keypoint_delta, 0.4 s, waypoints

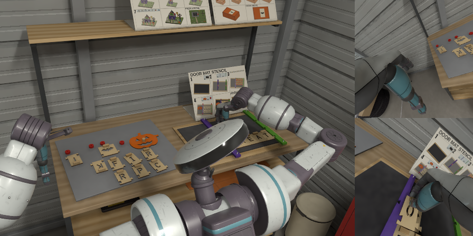R 303 928 1461, 1 100 0, -43 0 90, 6, tips 21 48 153, 30 74 154, 6 75 154. L -430 718 795, -1 100 0, 66 0 -75, 119, tips 21 14 152, 30 -130 154, 6 -130 154. Base. Camera 1021, 3 53 85, 100 -6 0

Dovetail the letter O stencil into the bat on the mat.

R575512547496500508502499497t504524490i499484494m501491496 L500500500500500500500500500 B500500500
